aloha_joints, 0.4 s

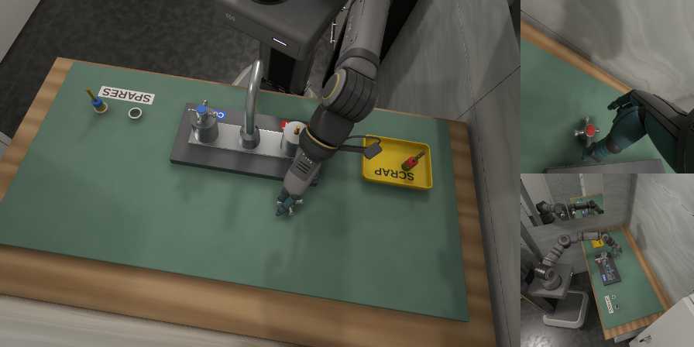R joints 104 -74 106 64 50 50 32, 548 354 75, 0 0 -100, 99 -13 0, 52, tips 13 -4 104, 13 84 105, 5 36 63. Torso joints 481. Base. Camera 752 372 616, -35 -16 -92, -53 85 5
[1.813, -1.284, 1.859, 1.112, 0.864, 0.872, 0.552, 0.64, 0.013, -0.004, 0.104, 0.013, 0.084, 0.105, 0.005, 0.036, 0.063, 0.481, 0.000, 0.000, 0.000]

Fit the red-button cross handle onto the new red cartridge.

[1.815, -1.284, 1.862, 1.111, 0.866, 0.868, 0.544, 0.32, 0.013, 0.012, 0.104, 0.013, 0.064, 0.106, 0.005, 0.037, 0.063, 0.481, 0.000, 0.000, 0.000]
